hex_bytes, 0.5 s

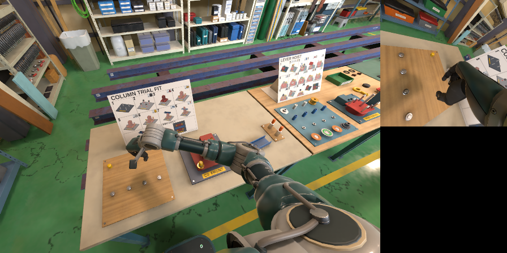R -222 584 320, 0 100 2, -92 -1 39, 19, tips 15 23 124, 15 71 125, 6 44 74, -10 40 66, -22 39 60. Base. Head -20 49. Camera 1557, 0 76 65, 100 0 0

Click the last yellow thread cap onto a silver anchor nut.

A29D4E8F97F89F2A33CBF800800800800800800800800800800800800800800800800800800800800
